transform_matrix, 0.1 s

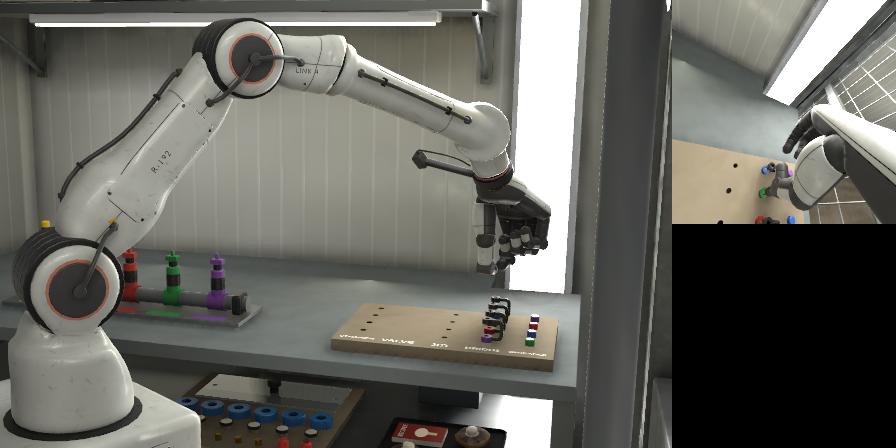R 792 -132 99, 0 0 -100, 99 17 0, 7, tips 25 46 155, 25 88 157, 9 61 105, -14 57 94, -31 56 84. Base. Camera -445 -993 472, 69 70 -19, 71 -70 1
matrix: -0.170 0.985 -0.004 0.792 0.985 0.170 0.000 -0.132 0.001 -0.004 -1.000 0.099; gripper: 0.007; thumb: 0.025 0.046 0.155; index: 0.025 0.088 0.157; middle: 0.009 0.061 0.105; ring: -0.014 0.057 0.094; little: -0.031 0.056 0.084
base: 0.000 0.000 0.000

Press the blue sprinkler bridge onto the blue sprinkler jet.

matrix: -0.170 0.985 -0.004 0.792 0.985 0.170 0.000 -0.131 0.001 -0.004 -1.000 0.086; gripper: 0.008; index: 0.025 0.087 0.157; middle: 0.009 0.062 0.106
